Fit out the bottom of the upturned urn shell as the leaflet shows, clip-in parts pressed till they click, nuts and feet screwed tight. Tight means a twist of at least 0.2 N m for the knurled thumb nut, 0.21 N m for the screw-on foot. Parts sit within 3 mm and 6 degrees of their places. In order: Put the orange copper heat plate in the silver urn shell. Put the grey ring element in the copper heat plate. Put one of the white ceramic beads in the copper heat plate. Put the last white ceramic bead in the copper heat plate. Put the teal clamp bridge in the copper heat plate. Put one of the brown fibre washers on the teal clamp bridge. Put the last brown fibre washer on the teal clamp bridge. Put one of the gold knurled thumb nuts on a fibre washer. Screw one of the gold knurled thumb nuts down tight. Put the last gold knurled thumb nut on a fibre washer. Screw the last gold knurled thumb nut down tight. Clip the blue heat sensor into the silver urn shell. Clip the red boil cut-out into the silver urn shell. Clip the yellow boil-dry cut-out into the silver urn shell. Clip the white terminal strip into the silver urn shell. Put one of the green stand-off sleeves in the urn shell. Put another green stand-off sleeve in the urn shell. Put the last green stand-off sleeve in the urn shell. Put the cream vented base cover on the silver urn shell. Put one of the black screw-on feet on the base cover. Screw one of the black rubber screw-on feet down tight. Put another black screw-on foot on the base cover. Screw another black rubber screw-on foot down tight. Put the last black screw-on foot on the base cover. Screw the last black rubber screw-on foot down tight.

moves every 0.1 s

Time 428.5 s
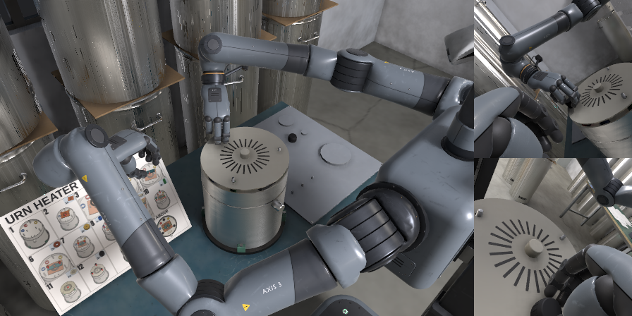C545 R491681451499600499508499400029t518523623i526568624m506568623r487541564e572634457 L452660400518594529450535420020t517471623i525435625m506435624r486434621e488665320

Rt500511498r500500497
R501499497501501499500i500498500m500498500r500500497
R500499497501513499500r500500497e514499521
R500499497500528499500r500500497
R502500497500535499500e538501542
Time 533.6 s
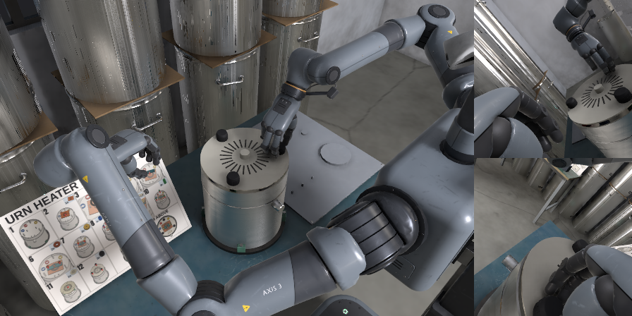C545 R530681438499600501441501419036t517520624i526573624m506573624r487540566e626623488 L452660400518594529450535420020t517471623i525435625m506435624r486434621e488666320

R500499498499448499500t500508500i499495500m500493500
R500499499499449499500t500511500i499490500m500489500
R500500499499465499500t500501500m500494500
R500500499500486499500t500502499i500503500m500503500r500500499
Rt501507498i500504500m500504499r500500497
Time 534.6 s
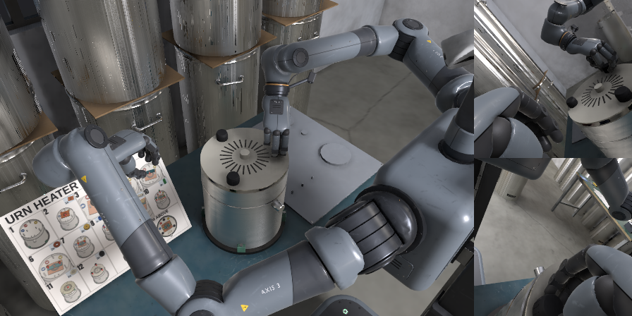C545 R529681439500600500483500401025t516526623i526569624m506567623r487540562e615630488 L452660401519594529450535420020t517471623i525435625m506435624r486434621e488665320

Rt502509498i500498500m500498500r500500497
R500499497500502500500
Ri500497500m500497500r500501498
Rr500501498
Rt501510498
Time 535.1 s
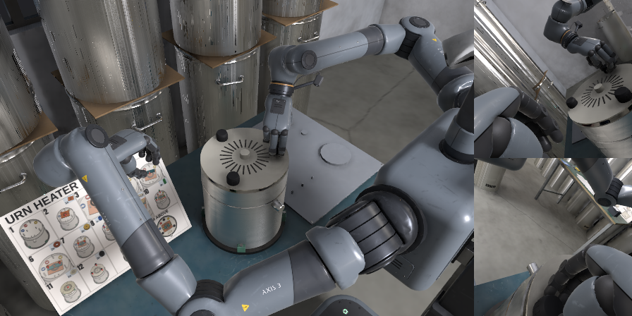C545 R529681438500600500475500403024t516526623i525568624m506566623r487541558e617630488 L452660401518594529450535420020t517471623i525435625m506435624r486434621e488666320

R501500499r500501499
Rr500501499
hold
Rr500501499
hold
R500500499500503500500
R500500499500509500500t502509498
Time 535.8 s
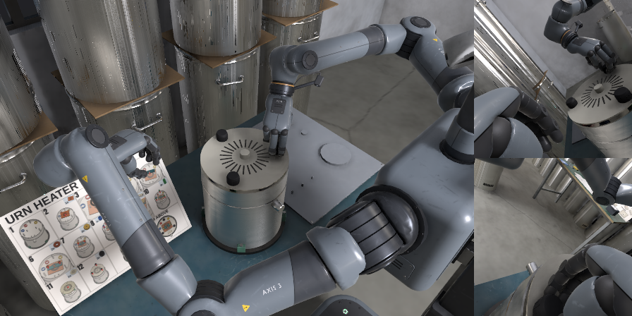C545 R529681439500600500472500404024t516527623i525568624m506566624r486543556e618630488 L452660400518594529450535420020t517471623i525435625m506435624r486434621e488666320

R500500500500521499500
R500501500500538499500
R501501500501546500500t502510498i500496499m500497499e531469498
R502500500501544501500t501510498
R501500500500540501500
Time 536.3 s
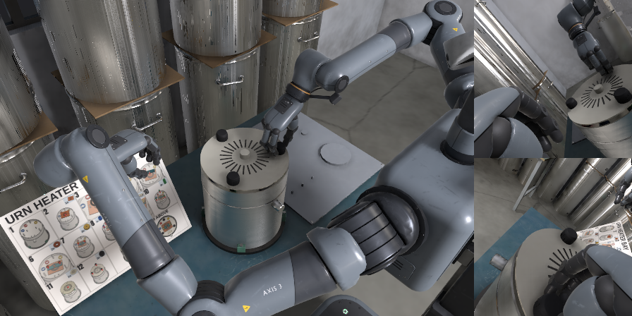C545 R530681439501600501416501446023t516528623i525569624m506566624r486543556e630619488 L452660400518594529450535420020t517471623i525435625m506435624r486434621e488666320

R501500500499539500500e510485496
R501500500500538500500
R501500499501539500500
R501501499501544500500
R500501499501550500500e471498498
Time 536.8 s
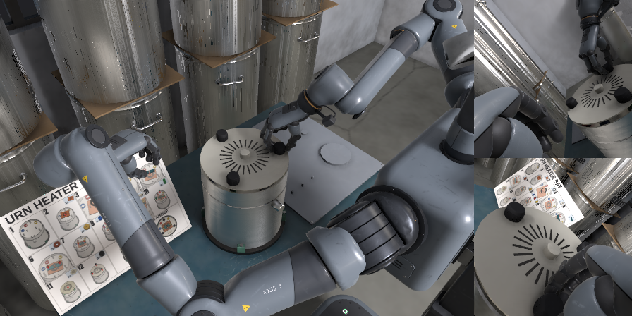C545 R530681438501600499402501521023t516528623i526569624m506566624r486543556e629616487 L452660400518594529450535420020t517471623i525435625m506435624r486434621e488666320

R500500499501553500500
R500500500501554500500
R500500500501555500500e447492481
R500500500502554499500t502507499m500496499
R500500500502533499500t501503500i500498500m500498500
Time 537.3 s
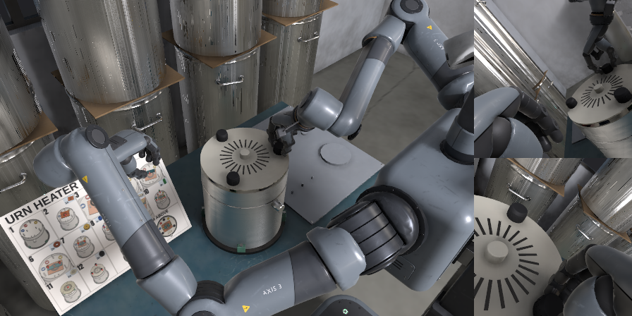C545 R530681438499600499463500593023t516528623i525569624m506566624r486543556e604613480 L452660400518594529450535420020t517471623i525435625m506435624r486434621e488665320

R500500500501504499500t499500500i500501500m500501500
R501501501500477499500t500499500
R501501502500457499500t500499500i500502500m500502500e538503517
R501500502500447500500t500498500i500503500m500503500
R500500501500445500500t500497500i500503500m500504500e551508515
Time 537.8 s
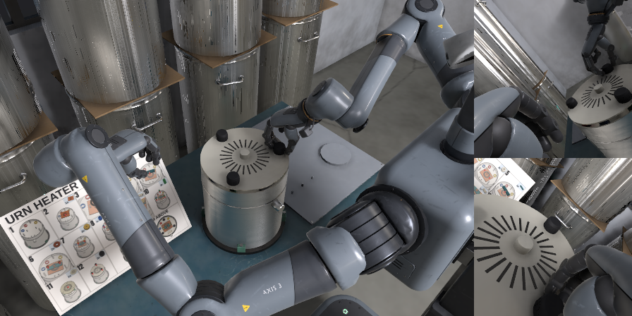C545 R530681438501600500415501553029t515525623i526572624m506569624r486543556e616614485 L452660400518594529450535420020t517471623i525435625m506435624r486434621e488665320

R499500501500456501500t500497499
R498500500499470501500m500502500r500500501
R498500499499471500500t501498500i500499500m500502500r500499505
R499500500500463500500i500499500r500497506e517495500
R500500500499459500500t501498500r500498507e512487497
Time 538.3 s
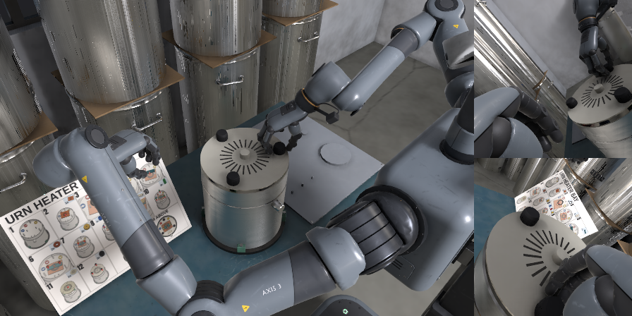C545 R530682438500600501401501486034t516522623i526572624m506572624r487541561e630615487 L452660400518594529450535420020t517471623i525435625m506435624r486434621e488665320

R500499501499460500500t501499500r500499505
R499499501500462500500i500501500
R499500500500462500500e490521506
R500500499499461500500r500500501
R501500500499458500500r500500501
